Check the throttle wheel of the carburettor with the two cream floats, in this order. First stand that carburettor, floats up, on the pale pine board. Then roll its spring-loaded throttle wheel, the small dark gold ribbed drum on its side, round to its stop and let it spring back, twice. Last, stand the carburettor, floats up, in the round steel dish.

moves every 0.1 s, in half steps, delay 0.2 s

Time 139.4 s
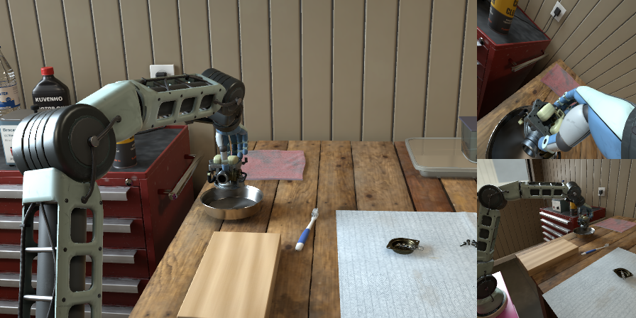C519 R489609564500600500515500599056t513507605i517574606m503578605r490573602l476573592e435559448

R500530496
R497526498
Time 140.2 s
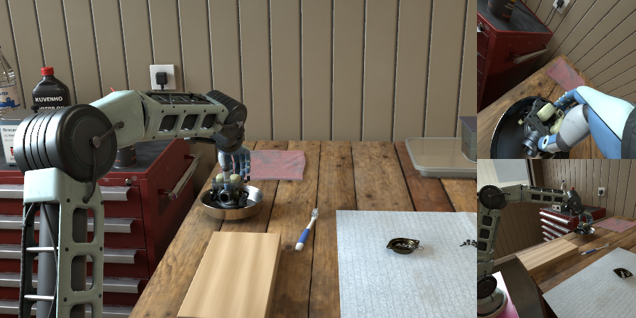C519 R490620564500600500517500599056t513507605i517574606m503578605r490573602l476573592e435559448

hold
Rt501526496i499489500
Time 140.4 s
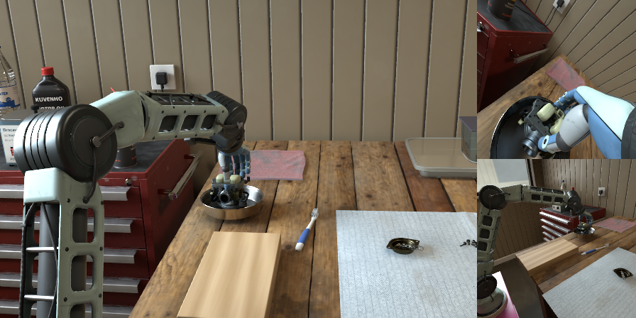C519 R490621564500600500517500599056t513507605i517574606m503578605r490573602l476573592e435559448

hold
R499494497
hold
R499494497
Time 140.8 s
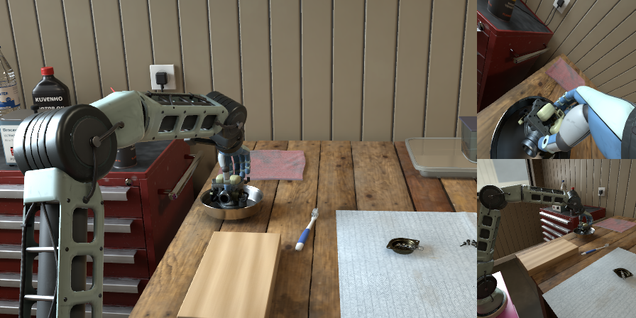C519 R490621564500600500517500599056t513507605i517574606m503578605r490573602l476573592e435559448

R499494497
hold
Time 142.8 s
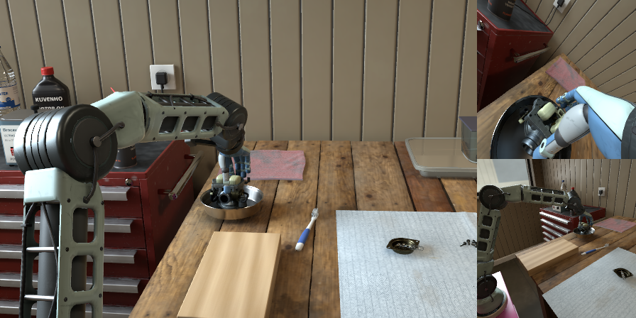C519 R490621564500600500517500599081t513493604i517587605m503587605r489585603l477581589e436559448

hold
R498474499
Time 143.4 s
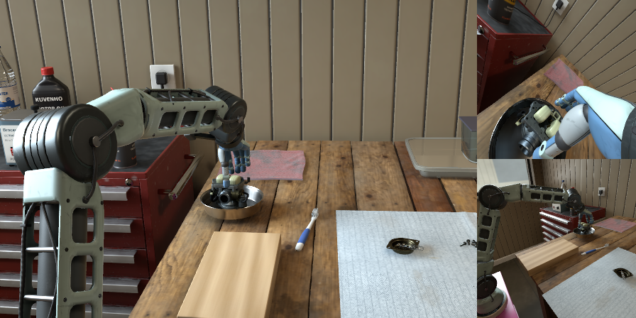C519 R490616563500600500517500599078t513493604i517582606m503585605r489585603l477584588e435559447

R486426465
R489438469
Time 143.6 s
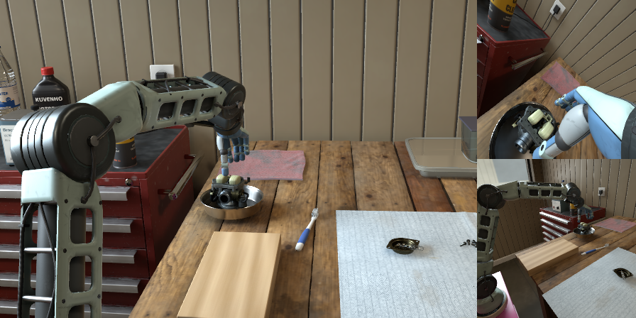C519 R490608562500600500517500599078t513493604i517582606m503585605r489585603l477584588e435557445

R493456477
R494476487
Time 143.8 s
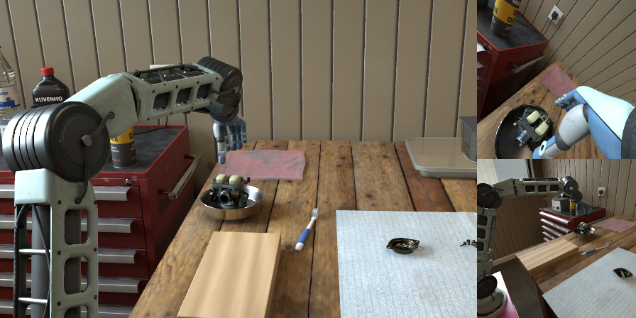C519 R488598557500600500517500599078t513493604i517582606m503585605r489585603l477584588e434555440

R496490495
hold
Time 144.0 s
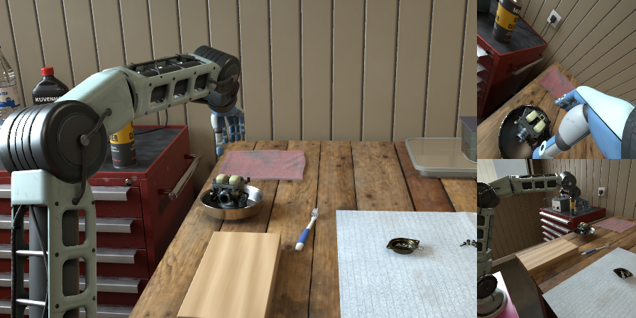C519 R488594556500600500517500599078t513493604i517582606m503585605r489585603l477584588e434555439

R499496497
hold
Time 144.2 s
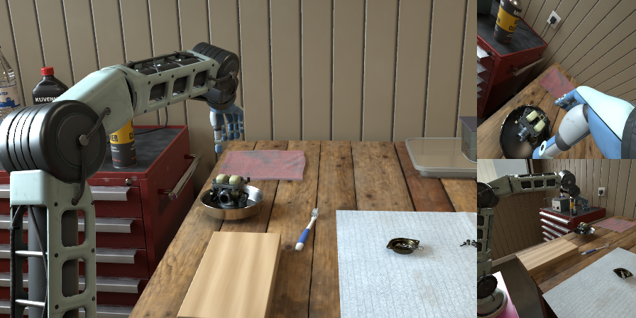C519 R487594555500600500517500599078t513493604i517582606m503585605r489585603l477584588e434555439

hold
hold
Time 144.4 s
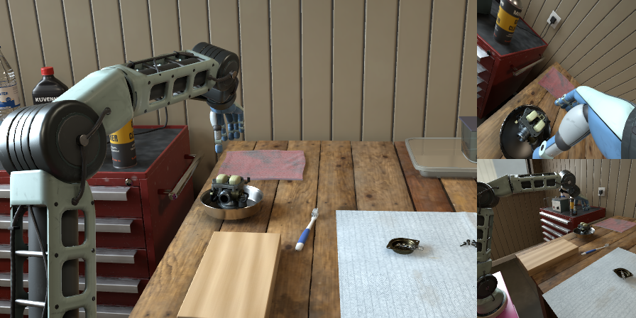C519 R488594555500600500517500599078t513493604i517582606m503585605r489585603l477584588e434555439

hold
hold
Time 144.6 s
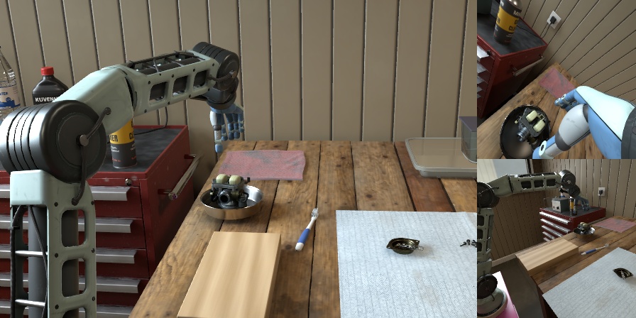C519 R488594555500600500517500599078t513493604i517582606m503585605r489585603l477584588e434555439

hold
hold
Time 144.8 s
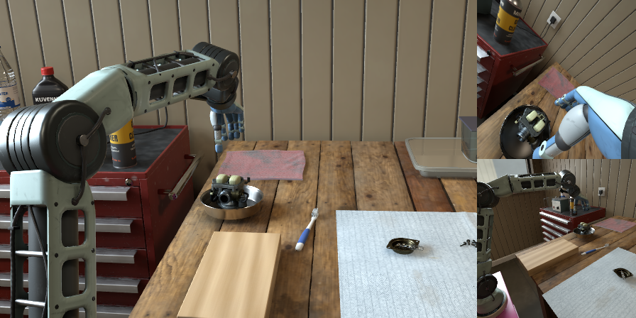C519 R488594555500600500517500599078t513493604i517582606m503585605r489585603l477584588e434555439

done
